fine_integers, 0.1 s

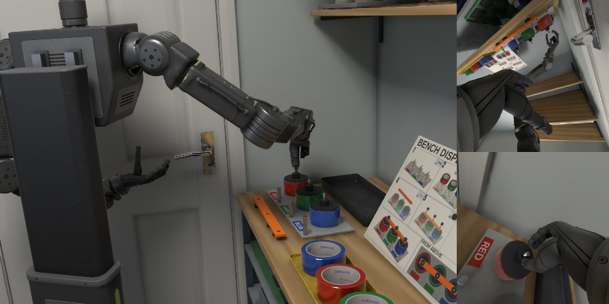R 492 -461 105, 0 0 -100, 98 20 0, 29, tips 13 20 104, 19 61 105, 6 60 105, -8 34 55, -18 33 50. L 252 -72 204, 28 -39 88, -1 91 41, 81, tips 13 10 103, 18 -89 104, 3 -90 105, -11 -90 102, -24 -88 86. Base. Camera -1088 -735 607, 92 29 -27, 28 -96 -7
49216,-46106,10534,-19806,-24372,49,2852,1286,1971,10406,1938,6119,10536,555,6047,10496,-833,3393,5490,-1818,3309,4963,25177,-7205,20396,4211,2776,698,8060,1265,1045,10327,1773,-8908,10424,335,-8957,10524,-1052,-9009,10211,-2364,-8790,8573,0,0,0

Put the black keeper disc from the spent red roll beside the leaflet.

49231,-45939,8320,-19821,-24377,48,2571,1286,1770,10406,2038,6119,10536,555,6147,10496,-833,3393,5590,-1805,3307,4929,25177,-7210,20393,4199,2776,696,8060,1263,1034,10330,1773,-8906,10425,333,-8955,10524,-1054,-9008,10211,-2366,-8789,8573,-6,8,-3
